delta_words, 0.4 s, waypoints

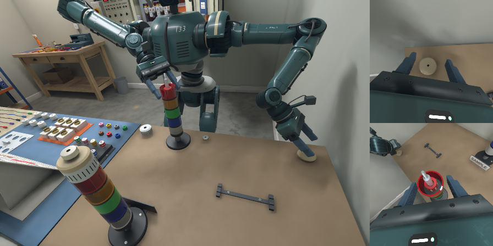R -93 254 540, 49 67 -56, -76 1 -64, 74. L 365 439 397, 60 67 -44, -60 0 -80, 74. Base. Camera 500, -8 60 80, 99 13 0

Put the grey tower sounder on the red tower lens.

R left 27 up 21 away 27 tipaway 0 L right 0 B500500500
